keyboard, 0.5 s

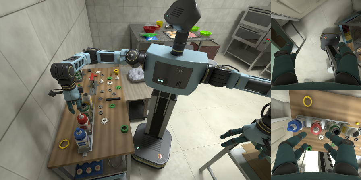R -286 516 433, 0 100 -1, -33 1 94, 47, tips 19 -32 131, 19 31 131, -19 31 131, -19 -31 131. L 457 488 224, 0 100 0, -94 0 33, 112, tips 19 66 131, 19 -66 131, -19 -66 131, -19 66 131. Base. Camera 1628, 3 66 75, 100 -5 0

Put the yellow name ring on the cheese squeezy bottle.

R> a7 f8 s43 k1 q11 l4 x1
